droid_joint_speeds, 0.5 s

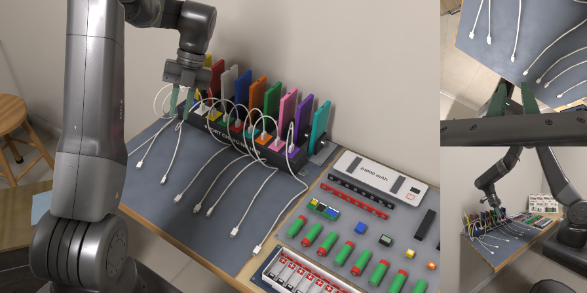R joints -26 43 75 10 87 -18, 482 173 183, -46 -3 -89, 59 -76 -27, 22. Torso joints 528. Base. Camera -119 -424 836, 58 46 -67, 60 -80 -2

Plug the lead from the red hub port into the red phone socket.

[0.12, 0.41, 0.22, 0.00, 0.21, 0.73, 0.80, 0.000, 0.000, 0.000, 0.000]
